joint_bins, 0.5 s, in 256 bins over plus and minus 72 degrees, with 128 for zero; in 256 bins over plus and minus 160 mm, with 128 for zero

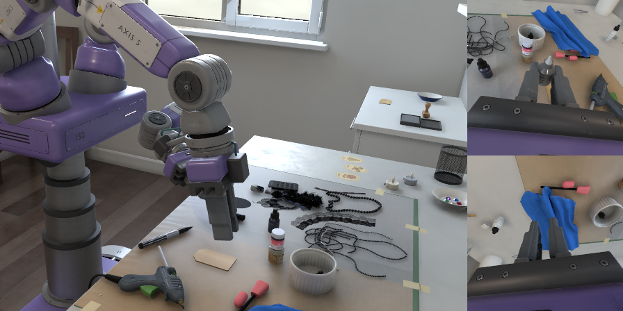R joints 20 49 6 69 -27 46 -6, 604 -353 191, 23 -1 -97, -5 100 -2, 17. L joints 26 103 51 113 -7 -75 93, 498 -126 119, 86 -35 -37, -37 -93 0, 23. Torso joints 262. Camera 803 -905 549, -31 87 -38, 93 35 6

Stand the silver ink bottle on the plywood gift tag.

128 128 128 128 128 129 128 45 111 131 129 115 135 115 138 27 128
